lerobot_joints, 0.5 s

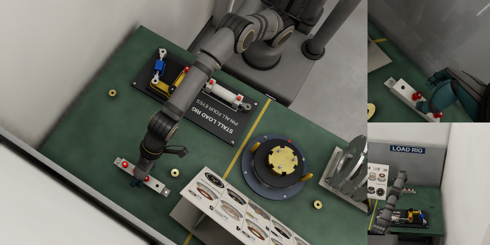R joints 22 47 20 62 -16 37 2, 674 -94 74, 0 0 -100, 100 -9 0, 40, tips 12 13 105, 18 66 106, 4 66 105. Torso joints 522. Base. Camera 790 63 1066, -30 -14 -94, -53 85 4
{"j1.pos": 22.1, "j2.pos": 46.9, "j3.pos": 19.9, "j4.pos": 61.7, "j5.pos": -15.9, "j6.pos": 36.8, "j7.pos": 1.9, "grip.pos": 50, "thumb_x.pos": 12.2, "thumb_y.pos": 13.0, "thumb_z.pos": 104.6, "index_x.pos": 17.7, "index_y.pos": 65.7, "index_z.pos": 105.6, "middle_x.pos": 3.8, "middle_y.pos": 65.6, "middle_z.pos": 105.3, "t1.pos": 521.8, "forward.pos": 0.0, "left.pos": 0.0, "turn_left.pos": 0.0}

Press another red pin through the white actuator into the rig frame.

{"j1.pos": 21.8, "j2.pos": 47.4, "j3.pos": 19.4, "j4.pos": 62.7, "j5.pos": -16.2, "j6.pos": 35.1, "j7.pos": 2.3, "grip.pos": 40, "thumb_x.pos": 13.2, "thumb_y.pos": 19.0, "thumb_z.pos": 104.6, "index_x.pos": 17.7, "index_y.pos": 59.7, "index_z.pos": 105.6, "middle_x.pos": 3.8, "middle_y.pos": 60.6, "middle_z.pos": 105.3, "t1.pos": 521.7, "forward.pos": 0.0, "left.pos": 0.0, "turn_left.pos": 0.0}
